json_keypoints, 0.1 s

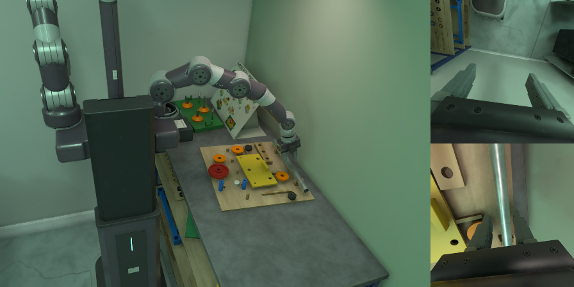R -90 -749 83, -2 -26 -96, -1 -96 26, 39. L 386 208 367, 0 0 -100, 0 100 0, 94. Base. Camera -1200 84 1082, 75 -31 -58, -33 -94 8
{"right": {"points": [-87.0, -717.3, 198.2, -89.4, -720.4, 74.7, -90.3, -777.4, 90.3]}, "left": {"points": [385.7, 207.6, 486.9, 385.5, 264.5, 366.9, 385.5, 150.5, 366.9]}, "base": [0.0, 0.0, 0.000]}

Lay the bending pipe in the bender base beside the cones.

{"right": {"points": [-104.4, -725.6, 186.1, -105.6, -731.4, 62.6, -110.1, -787.8, 79.4]}, "left": {"points": [385.6, 207.3, 486.9, 385.4, 264.4, 366.9, 385.4, 150.4, 366.9]}, "base": [0.1, 0.0, 0.000]}
